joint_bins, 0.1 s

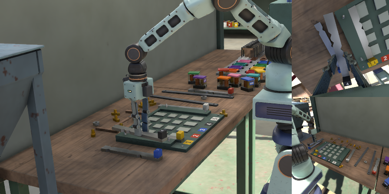R joints -65 47 -38 91 35 54 25, 455 343 974, 0 1 -100, -19 -98 -1, 29. Torso joints 439. Base. Camera -335 1634 1539, 49 -83 -28, -87 -49 -6

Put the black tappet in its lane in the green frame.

133 123 129 137 127 124 118 1 128 128 128 128
